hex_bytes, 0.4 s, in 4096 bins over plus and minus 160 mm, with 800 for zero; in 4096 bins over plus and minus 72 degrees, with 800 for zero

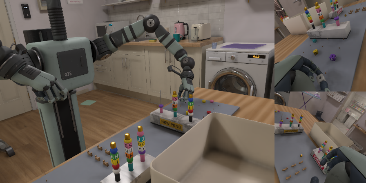R -237 189 531, 11 94 33, 95 -1 -30, 18, tips 14 18 91, 14 61 91, 6 37 62, -8 34 55. L 176 385 941, -42 90 -10, -24 -1 97, 4, tips 15 -27 90, 16 -49 91, 6 -37 54, -9 -35 49. Base. Camera 410, -3 32 95, 100 8 0

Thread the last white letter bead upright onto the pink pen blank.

7FF7FD7FF800800800C7E800800800800800800800800800800800800B345B66B689F7F26D5FFF8008008008008008008007F37ED8007F67EB800800800
